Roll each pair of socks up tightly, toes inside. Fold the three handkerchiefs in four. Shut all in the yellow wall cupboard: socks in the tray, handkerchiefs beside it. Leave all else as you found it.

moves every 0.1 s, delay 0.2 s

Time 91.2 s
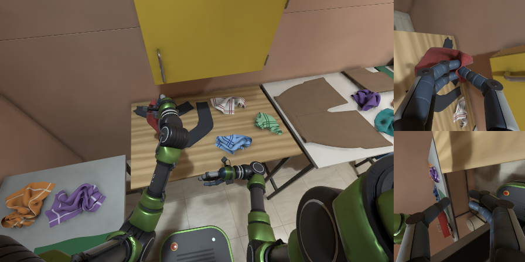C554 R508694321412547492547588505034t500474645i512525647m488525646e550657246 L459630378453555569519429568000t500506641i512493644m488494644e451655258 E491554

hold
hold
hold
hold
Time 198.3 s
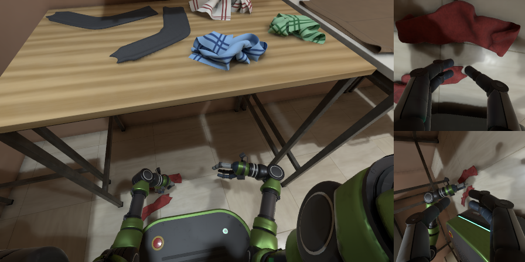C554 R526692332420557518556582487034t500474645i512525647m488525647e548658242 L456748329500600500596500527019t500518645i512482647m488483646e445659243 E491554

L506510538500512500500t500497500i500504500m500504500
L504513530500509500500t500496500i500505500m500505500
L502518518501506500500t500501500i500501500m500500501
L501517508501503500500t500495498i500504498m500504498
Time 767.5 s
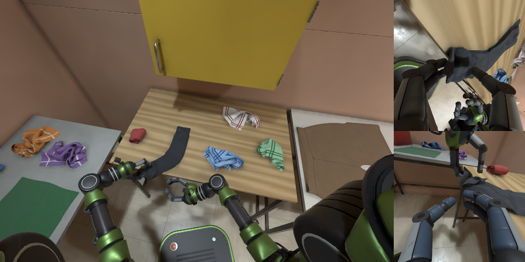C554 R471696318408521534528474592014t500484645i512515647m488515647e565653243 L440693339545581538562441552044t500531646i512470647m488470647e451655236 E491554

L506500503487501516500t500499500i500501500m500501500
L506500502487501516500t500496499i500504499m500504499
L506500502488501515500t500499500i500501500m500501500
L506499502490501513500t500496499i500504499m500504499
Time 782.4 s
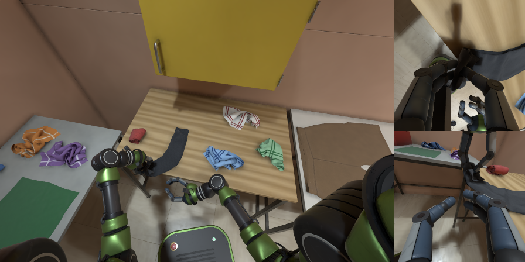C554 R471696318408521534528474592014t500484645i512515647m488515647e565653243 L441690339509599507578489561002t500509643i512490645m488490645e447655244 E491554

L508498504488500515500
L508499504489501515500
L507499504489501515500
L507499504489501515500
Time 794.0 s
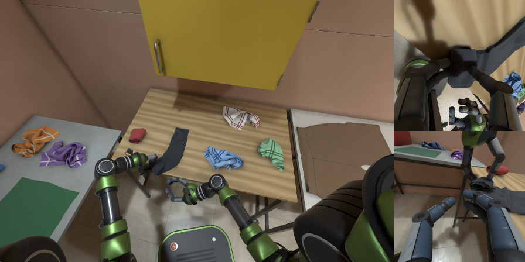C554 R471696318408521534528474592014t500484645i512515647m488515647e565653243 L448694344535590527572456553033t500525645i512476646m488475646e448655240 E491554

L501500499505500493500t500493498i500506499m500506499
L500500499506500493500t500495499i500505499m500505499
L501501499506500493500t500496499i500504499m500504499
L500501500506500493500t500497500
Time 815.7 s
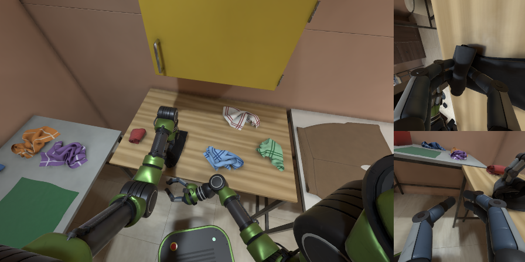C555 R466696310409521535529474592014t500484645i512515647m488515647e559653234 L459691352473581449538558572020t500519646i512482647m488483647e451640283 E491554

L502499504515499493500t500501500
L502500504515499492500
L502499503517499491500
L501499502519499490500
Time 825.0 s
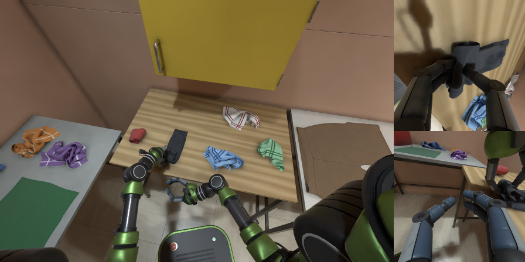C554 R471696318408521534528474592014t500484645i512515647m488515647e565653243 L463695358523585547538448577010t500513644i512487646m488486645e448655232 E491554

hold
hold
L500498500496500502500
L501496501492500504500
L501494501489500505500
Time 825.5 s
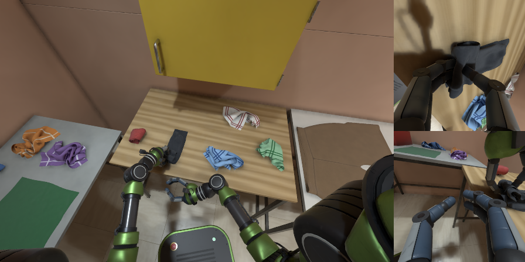C554 R471696318408521534528474592014t500484645i512515647m488515647e565653243 L463695358523585547538448577009t500512644i512487646m488486645e448655232 E491554

L501494501488500506500
L500494501487500507500t500496499
L500493501486500507500
L501494501485500508500
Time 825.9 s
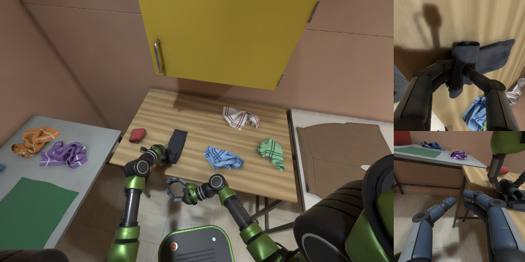C554 R471696318408521534528474592014t500484645i512515647m488515647e565653243 L464694358519591538540458581009t500512644i512487646m488486645e448655236 E491554

L501494501485500508500i500504499
L501494501484500508500m500504500
L501494501484500508500
L501494502483500508500m500504499
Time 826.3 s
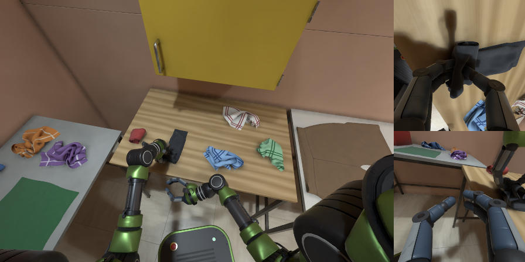C554 R471696318408521534528474592014t500484645i512515647m488515647e565653243 L464692358511597522543475587009t500512644i512486646m488486645e448655245 E491554

L502495503483500509500t500495499i500505499
L502495503483500509500
L502495504483500509500m500504499
L503495504483500509500t500495498m500505499
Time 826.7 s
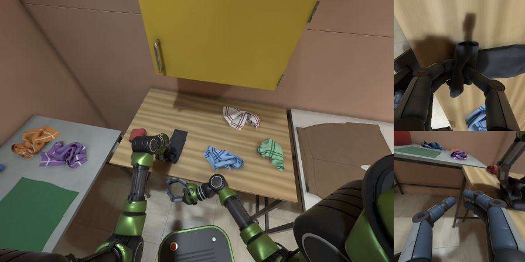C554 R471696318408521534528474592014t500484645i512515647m488515647e565653243 L464691358502600504545496589008t500512644i512487646m488486646e449654256 E491554

L503496504482499509500i500506498
L503497504482500509500t500495498
L503498504482500509500
L502498505483500509500
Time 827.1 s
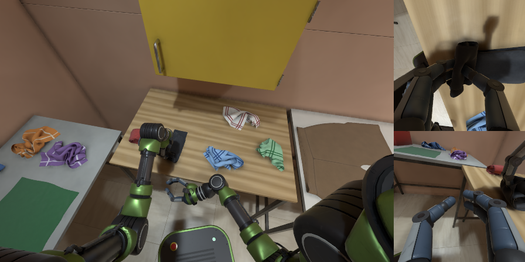C554 R471696318408521534528474592014t500484645i512515647m488515647e565653243 L464690359491598484544518588008t500511644i512487647m488486646e451651269 E491554

L503499505483500509500
L503499505484500508500
L503500505484500508500
L503500505484500508500
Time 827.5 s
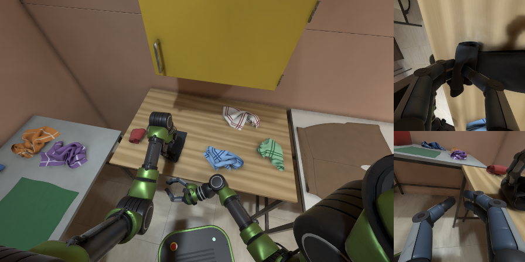C555 R466696310409521535529474592014t500484645i512515647m488515647e559653234 L460689353481592465542540582007t500511644i512487647m488486647e448646274 E491554

L503500505484500508500
L503500505485500508500
L503500506486500507500
L503501506486500507500
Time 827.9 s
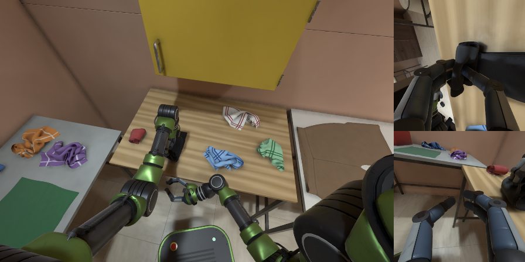C555 R466696310409521535529474592014t500484645i512515647m488515647e559653234 L461689354473581448537558572007t500511644i512487647m488486647e452639286 E491554

L504502506487500507500
L504502506488500507500
L504502506489500506500
hold
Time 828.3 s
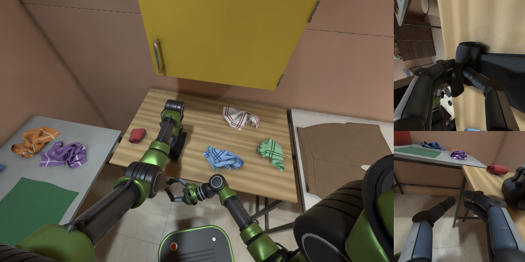C555 R466696310409521535529474592014t500484645i512515647m488515647e559653234 L462689356467569435531573561007t500511644i512487647m488486647e456629297 E491554

hold
L500500499499500500500
hold
hold
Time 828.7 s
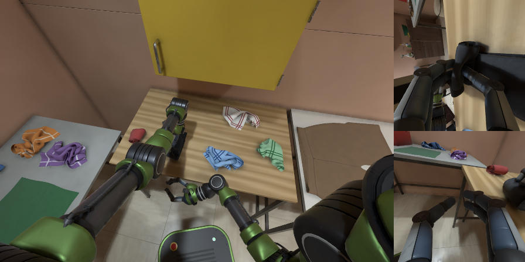C555 R466696310409521535529474592014t500484645i512515647m488515647e559653233 L462690357463560429527580554007t500511644i512487647m488486647e459618306 E491554

hold
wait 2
L499499498
L498499497
hold
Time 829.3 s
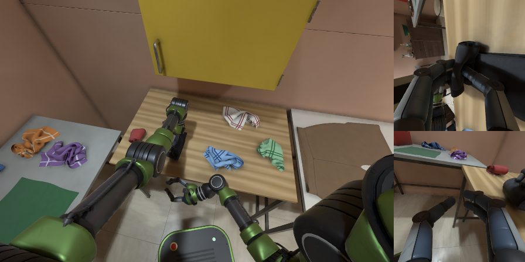C555 R466696310409521535529474592014t500484645i512515647m488515647e559653234 L463690358464560429527580553007t500511644i512487647m488486647e459617307 E491554

hold
hold
hold
L498498495
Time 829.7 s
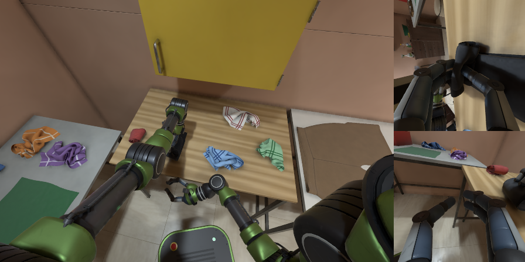C555 R466696310409521535529474592014t500484645i512515647m488515647e559653234 L462690357464560429527580553007t500511644i512487647m488486647e459618306 E491554

L496497492
L493497488
L492497485
L492498484
L492499483
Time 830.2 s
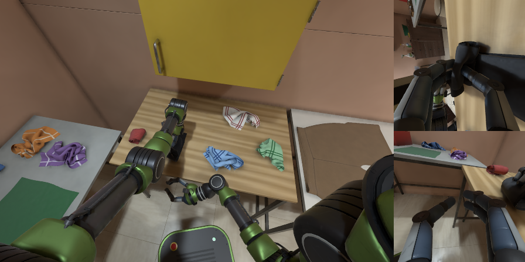C555 R466696310409521535529474592014t500484645i512515647m488515647e559653233 L461689355464560429527580554007t500511644i512487647m488486647e457622303 E491554

L492500483
L492500483
L493501485
L494501487
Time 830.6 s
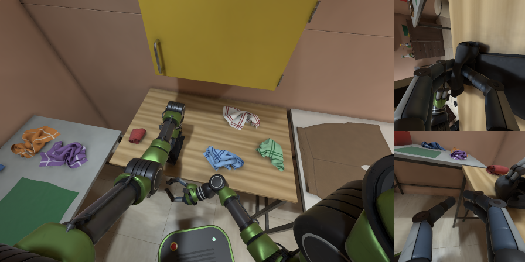C555 R466696310409521535529474592014t500484645i512515647m488515647e559653234 L459689351464560429527580554007t500511644i512487647m488486647e455629297 E491554

L495501491
L497500494
hold
hold
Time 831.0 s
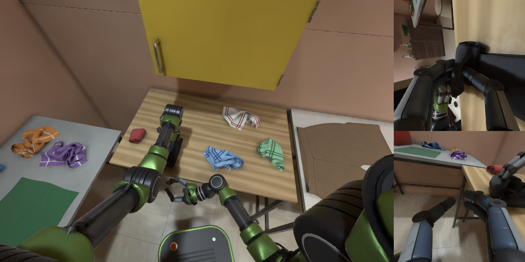C555 R466696310409521535529474592014t500484645i512515647m488515647e559653234 L457690346464560429527580554007t500511644i512487647m488486647e454633292 E491554

hold
L500499500506500497500
L501498501512500494500
L501498501517500491500t500497499i500504498m500504498
L500497502519500491500t500502500i500501499m500501499
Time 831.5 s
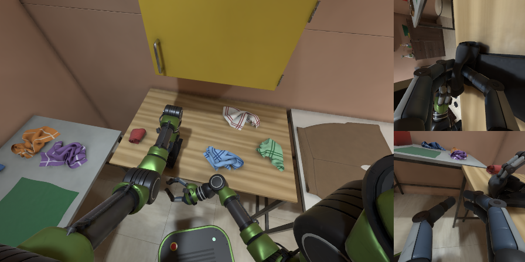C555 R466696310409521535529474592014t500484645i512515647m488515647e559653234 L456689346464561430528579554007t500511644i512487647m488486647e454634291 E491554

L500497502520500490500t500505501i500499500m500499500
L500497502519500491500t500505501i500499500
L501497502517500491500t500504501i500499500
L502498503515500492500t500505501i500497500m500497500
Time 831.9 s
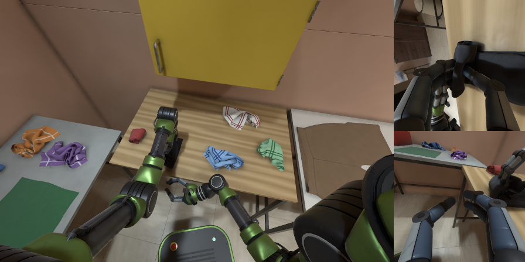C555 R466696310409521535529474592014t500484645i512515647m488515647e559653234 L457689347471578444535563569011t500513645i512486646m488486646e451641282 E491554

L502499504514500493500t500503500
L502499504514500493500t500501500m500498500
L502499504513500493500
L503499503514500493500t500501500i500498500m500498500
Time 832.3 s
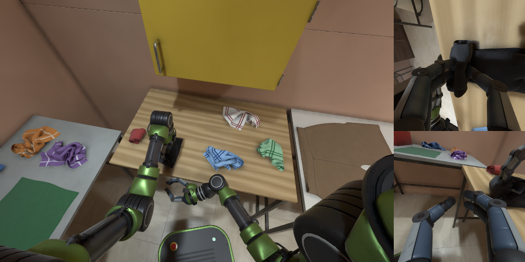C555 R466696310409521535529474592014t500484645i512515647m488515647e559653234 L458689349479589460541546579019t500519646i512484647m488483647e448646274 E491554

L502499503516500492500
L502500502518500491500
L501499501520500490500
L501499501521500489500
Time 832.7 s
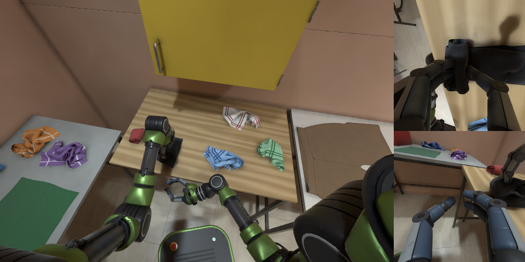C555 R466696310409521535529474592014t500484645i512515647m488515647e559653234 L459689351487596474544529585021t500520645i512482647m488481647e446649267 E491554

L501499501522500489500
L501499501521500490500
L500499500515500493500
hold
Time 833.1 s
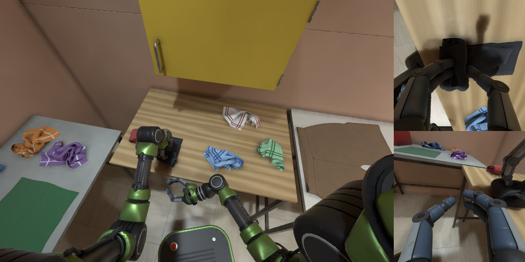C554 R471696318408521534528474592014t500484645i512515647m488515647e565653243 L464689360499600497545503589022t500520645i512481647m488481647e449653262 E491554

L500500499503500498500
hold
hold
L500499499
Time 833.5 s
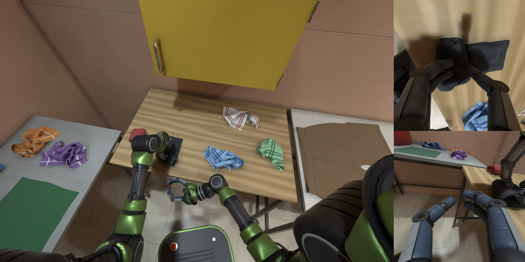C554 R471696318408521534528474592014t500484645i512515647m488515647e565653243 L464689361505599510544489589022t500520645i512481647m488481647e448654255 E491554

hold
hold
L500497500498499502500
L500495500495499503500
L500492500492498504500
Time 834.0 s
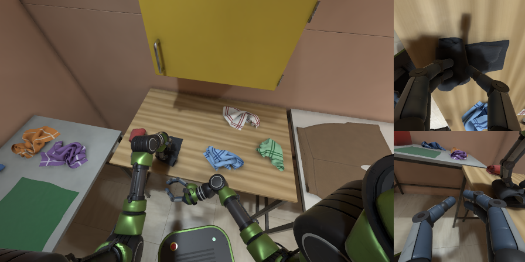C554 R471696318408521534528474592014t500484645i512515647m488515647e565653243 L464689361505599510544488589022t500520645i512481647m488481647e448654255 E491554

L500491500491498504500
L500491500491498504500
L500492500491498504500t500503500i500497500m500498500
L499494498490499505500
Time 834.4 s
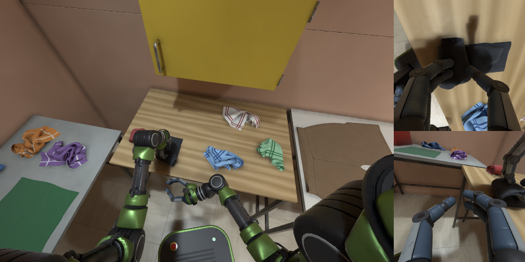C554 R471696318408521534528474592014t500484645i512515647m488515647e565653243 L464687361501600502543498590022t500520645i512481647m488481647e449654259 E491554

L499496496490499505500t500504500i500496500m500496500
L498498494489500505500
L497498493489500505500t500504500i500496500m500496500
L497498493489500505500
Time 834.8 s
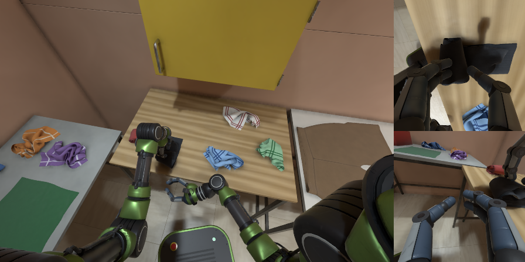C554 R471696318408521534528474592014t500484645i512515647m488515647e565653243 L464685360496600491541510591029t500523646i512478647m488478647e450652266 E491554

L497499493490500505500t500504500i500496500m500496500
L498500493496500502500
L498500493501500500500t500503500i500496500m500496500
L497501493506500497500t500503500m500496500
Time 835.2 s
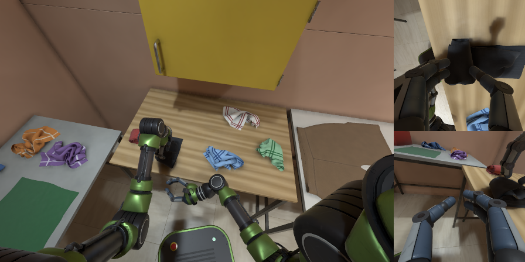C555 R466696310409521535529474592014t500484645i512515647m488515647e559653234 L458685350490597479541523588037t500528646i512474647m488474647e445650263 E491554

L497501493508500497500t500504500i500496500m500496500
L497502493508500496500t500504500i500496500m500496500
L497502494508500496500m500497500
L497502494508500496500t500504500i500496500m500496500
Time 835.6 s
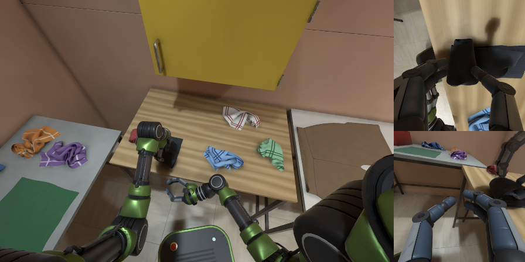C555 R466696310409521535529474592014t500484645i512515647m488515647e559653234 L457685348493599485542517589045t500531646i512470647m488470647e444651259 E491554

L497502494508500497500t500504500i500496500m500496500
L498502494508500497500t500504500i500496500m500496500
L498502493509500496500
L498504494511500495500
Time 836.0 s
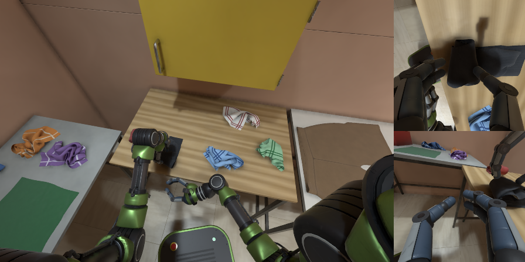C555 R466696310409521535529474592014t500484645i512515647m488515647e559653234 L456686347497600494542507590053t500536646i512466647m488466647e443653252 E491554

L498506495514500493500t500503500i500497500m500497500
L498507496516500493500t500502500
L499508496517500492500m500498500
L499508496517500492500
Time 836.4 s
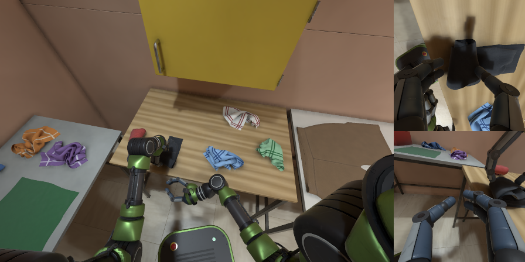C554 R471696318408521534528474592014t500484645i512515647m488515647e565653243 L461688353503600507541493591058t500538646i512463647m488463647e448655251 E491554

L499508496517500492500t500502500i500498500m500498500
L499508496517500492500
L498508496516500493500
L499506496512500495500
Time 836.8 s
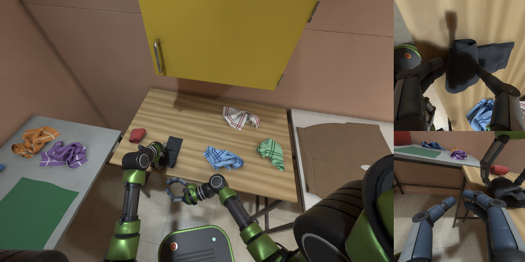C554 R471696318408521534528474592014t500484645i512515647m488515647e565653243 L461691353512596526540472587062t500540646i512461647m488461647e447655239 E491554

L499503497507499497500
hold
hold
hold
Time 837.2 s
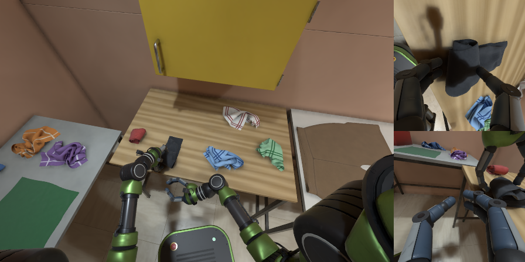C554 R471696318408521534528474592014t500484645i512515647m488515647e565653243 L460692352517591538538459583063t500541646i512460647m488460647e448654231 E491554

hold
hold
hold
L501499500
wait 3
L499500499502500500500
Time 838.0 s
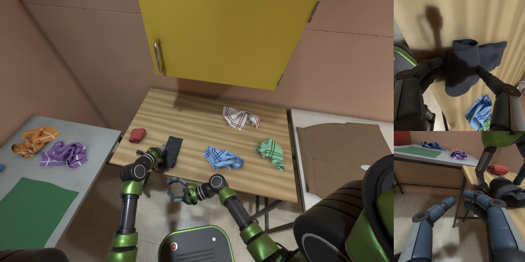C554 R471696318408521534528474592014t500484645i512515647m488515647e565653243 L460692353517591538537458583063t500541646i512460647m488460647e448654231 E491554

L498500499503500499500t500496500i500503500m500503500
L497500499504500498500t500497500
L497499499504500498500
L498500500t500494499i500505499m500505499
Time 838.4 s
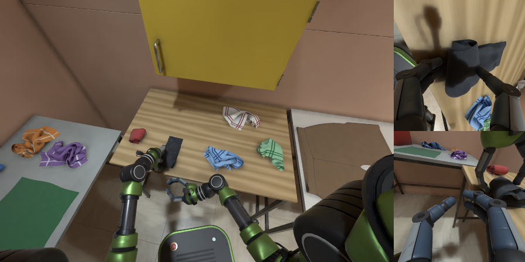C554 R471696318408521534528474592014t500484645i512515647m488515647e565653243 L460693353517590540537457582061t500539646i512461647m488461647e448654230 E491554

L499501500500500500500t500495500i500505500m500505500
L500501501498500501500t500495500i500505500m500505500
L501501501497500501500t500498500i500502500m500502500
L501501501497500501500t500494499i500504499m500504499
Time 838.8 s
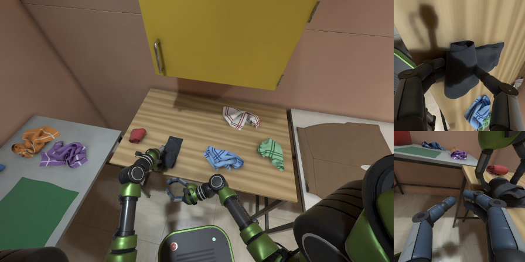C554 R471696318408521534528474592014t500484645i512515647m488515647e565653243 L459693353519589542537454581051t500534645i512466646m488466646e448654229 E491554

L501502501497500501500t500492498i500506499m500506499
L501502501497500502500
L501501501t500494499i500505500m500505500
L501501501500500501500t500495500i500505500m500505500
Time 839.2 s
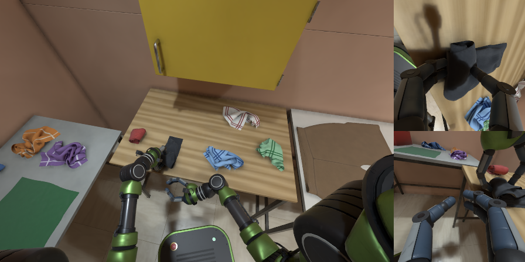C554 R471696318408521534528474592014t500484645i512515647m488515647e565653243 L460694353517591538537458583039t500527644i512471646m488471646e448654231 E491554

L501501500502500499500
L501501500503500498500t500496500i500504500m500505500
L500500500504500498500t500496500i500504500m500504500
L500500500504500498500t500496500i500504500m500504500
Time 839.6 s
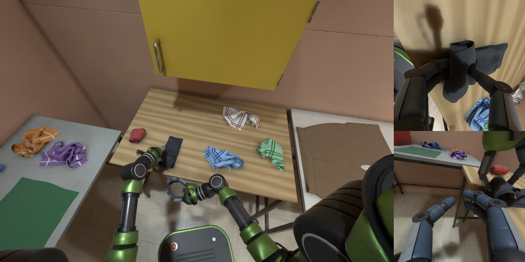C554 R471696318408521534528474592014t500484645i512515647m488515647e565653243 L460694354517591538537458583029t500522644i512476646m488476646e448655232 E491554

L500500500505500498500t500496499i500504499m500504499
L501501501505500498500t500496499i500504499m500504499
L501501501505500498500t500496499i500504499m500504499
L501500501504500498500i500503500m500503500
